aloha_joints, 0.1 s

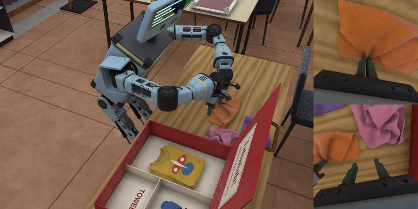R joints 127 21 -99 88 -82 85 66, 539 -81 921, -1 -1 -100, -1 -100 1, 50. L joints 125 24 -113 88 -83 70 65, 544 119 825, -1 0 -100, 5 -100 0, 5. Torso joints 381. Base. Camera 794 -1297 2056, -32 67 -67, 90 44 0
[2.189, 0.415, -1.978, 1.541, -1.443, 1.218, 1.128, 0.05, 2.220, 0.370, -1.727, 1.529, -1.426, 1.492, 1.151, 0.45, 0.381, 0.000, 0.000, 0.000]

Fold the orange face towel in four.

[2.206, 0.411, -1.962, 1.524, -1.422, 1.245, 1.111, 0.06, 2.220, 0.370, -1.727, 1.529, -1.426, 1.492, 1.151, 0.45, 0.381, 0.000, 0.000, 0.000]
